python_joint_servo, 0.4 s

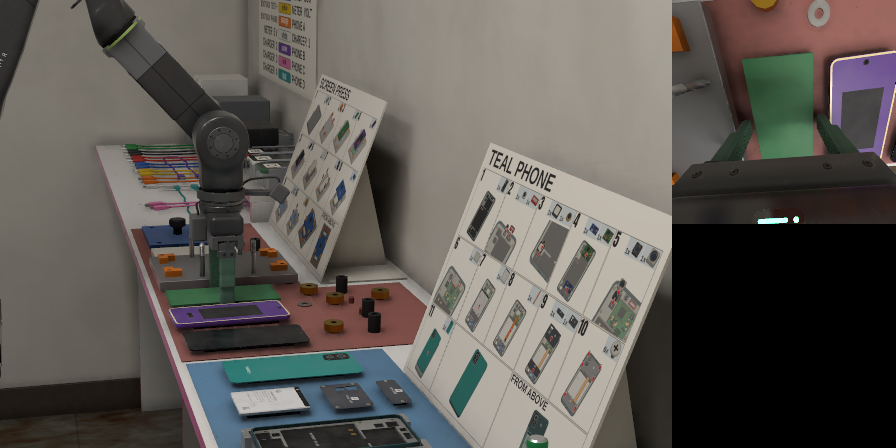R joints 4 38 99 0 43 -3, 490 -98 19, 0 0 -100, -2 -100 0, 84. Torso joints 354. Base. Camera 206 -1673 498, 27 93 -23, 96 -28 1
arm.servo_j([0.074, 0.666, 1.728, -0.007, 0.748, -0.053])
arm.gripper.move(0.084)
torso.move(0.354)
base.move(0.000, 0.000, 0.000)

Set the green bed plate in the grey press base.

arm.servo_j([0.077, 0.665, 1.727, 0.002, 0.749, -0.064])
arm.gripper.move(0.044)
